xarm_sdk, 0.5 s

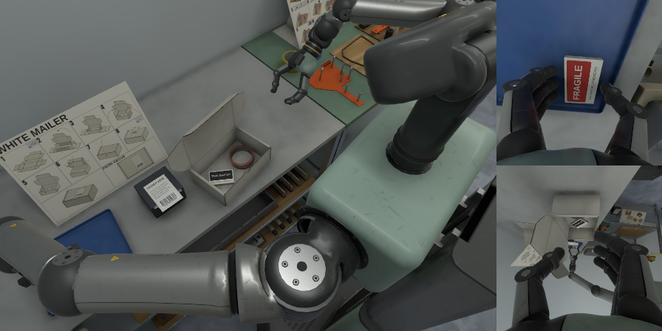R 488 -260 221, 8 72 -69, -99 -3 -14, 46, tips 0 -33 145, 23 31 147, 0 31 146, -23 31 147. L 583 570 28, -1 1 -100, -99 16 1, 67, tips 0 43 145, 23 -41 147, 0 -41 147, -23 -42 147. Base. Camera 37 375 961, 39 -40 -83, -73 -68 -2
right.set_servo_cartesian([488.1, -259.6, 221.1, -168.9, 44.9, -80.5])
right.set_gripper_position(307)
right.move_thumb(0.0, -32.7, 144.9)
right.move_index(23.0, 30.9, 146.8)
right.move_middle(0.0, 30.5, 146.4)
right.move_ring(-23.0, 30.9, 146.5)
left.set_servo_cartesian([583.1, 569.5, 28.3, 179.6, 0.3, -99.0])
left.set_gripper_position(451)
left.move_thumb(0.0, 43.5, 145.2)
left.move_index(23.0, -41.4, 146.7)
left.move_middle(0.0, -41.1, 146.9)
left.move_ring(-23.0, -41.8, 147.2)
base.move(0.0, 0.0, 0.0)

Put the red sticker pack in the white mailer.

right.set_servo_cartesian([488.0, -259.6, 221.2, -168.9, 44.9, -80.5])
right.set_gripper_position(306)
right.move_thumb(0.0, -32.4, 145.2)
right.move_index(23.0, 31.0, 146.9)
right.move_middle(0.0, 30.2, 146.8)
right.move_ring(-23.0, 30.3, 146.9)
left.set_servo_cartesian([583.2, 568.5, 21.0, 179.8, 0.4, -99.1])
left.set_gripper_position(437)
left.move_thumb(0.0, 41.3, 145.2)
left.move_index(23.0, -39.5, 146.7)
left.move_middle(0.0, -39.2, 146.9)
left.move_ring(-23.0, -39.5, 146.5)
base.move(0.1, 0.1, 0.0)
